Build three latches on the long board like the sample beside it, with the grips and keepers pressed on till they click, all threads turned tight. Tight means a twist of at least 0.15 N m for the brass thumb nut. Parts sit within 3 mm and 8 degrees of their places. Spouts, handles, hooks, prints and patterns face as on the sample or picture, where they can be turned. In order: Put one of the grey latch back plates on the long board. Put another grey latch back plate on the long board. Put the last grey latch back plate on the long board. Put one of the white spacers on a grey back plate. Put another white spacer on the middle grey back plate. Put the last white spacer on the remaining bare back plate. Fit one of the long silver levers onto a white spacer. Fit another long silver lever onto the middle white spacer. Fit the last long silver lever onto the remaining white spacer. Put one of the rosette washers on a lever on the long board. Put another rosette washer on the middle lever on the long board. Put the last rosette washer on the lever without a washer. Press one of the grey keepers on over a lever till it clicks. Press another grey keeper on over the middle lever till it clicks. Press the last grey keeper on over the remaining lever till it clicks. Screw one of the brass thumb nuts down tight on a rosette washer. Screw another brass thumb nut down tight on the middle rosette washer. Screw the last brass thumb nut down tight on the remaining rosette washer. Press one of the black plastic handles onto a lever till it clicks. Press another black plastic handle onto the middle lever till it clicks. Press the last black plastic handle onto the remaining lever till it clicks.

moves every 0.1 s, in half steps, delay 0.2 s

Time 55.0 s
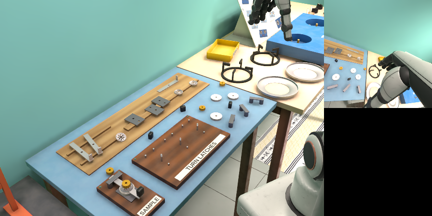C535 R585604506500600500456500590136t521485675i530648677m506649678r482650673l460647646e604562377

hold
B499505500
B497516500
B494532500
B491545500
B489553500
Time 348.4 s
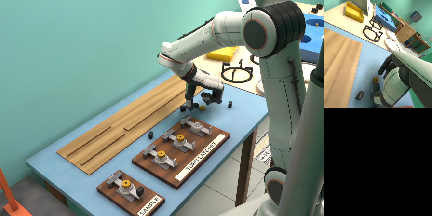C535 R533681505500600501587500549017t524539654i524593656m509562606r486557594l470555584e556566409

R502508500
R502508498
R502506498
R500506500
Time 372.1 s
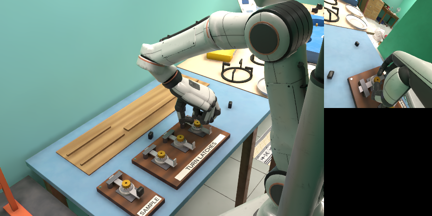C535 R526674470500600500600500496012t523543655i525590657m509563593r486559582l469558574e556563400

Rt501500500m499501505r500499504l501500503
Rt501500500m500500503r500500503l500500502
Rm500500502r500500503l500500502
Rr500500503l500500502
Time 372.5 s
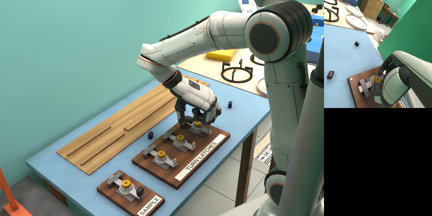C535 R526674470500600500600500496014t524542655i525592657m509562604r486556589l469557580e556563400

Rr500500503l501500502
R502492500r500501502
R502484500m500500501l501499501
R497476513500494500500t500499500i500501500l500499501
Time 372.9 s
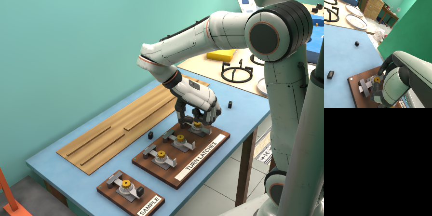C535 R526673470500600500600500496013t524542655i525592657m509562605r486556593l470557583e556563400

R486474546500484500500l500499501
R478478575500474500500
R475490590500468500500
R472500596500466500500
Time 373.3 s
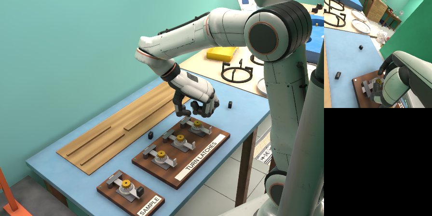C535 R523669477500600500600500503015t524541655i525593657m509562606r486557594l470556585e556563401

R472510596502466502500
R476520585504470501500
R482534566504474501500
R488538539502482502500
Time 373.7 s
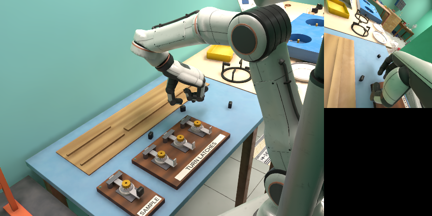C535 R517670497501600499596500528015t524541655i525593657m509562606r486557594l470556585e550567409

R496530517503490503500
R501518506505494503500
R502508500
hold
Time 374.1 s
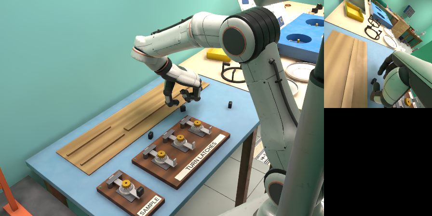C535 R515677505500600499592500539015t524541655i525593657m509562606r486557594l470556585e547571415

R502498498500500500500
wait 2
R502500500
R502504498500502500500
R502508498
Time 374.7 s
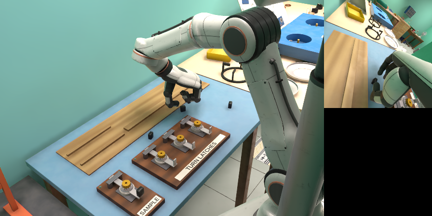C535 R515678505500600500592500539015t524541655i525593657m509562606r486557594l470556585e547571414

R502510498
R502510498
R502508498
R502508500
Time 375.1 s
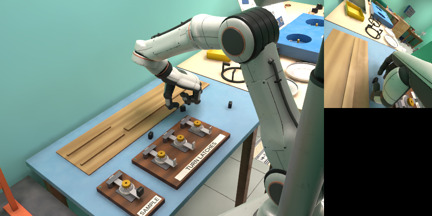C535 R515680504500600500592500539015t524541655i525593657m509562606r486557594l470556585e546571415

R502508500
R502508500
R502508498
R502508498
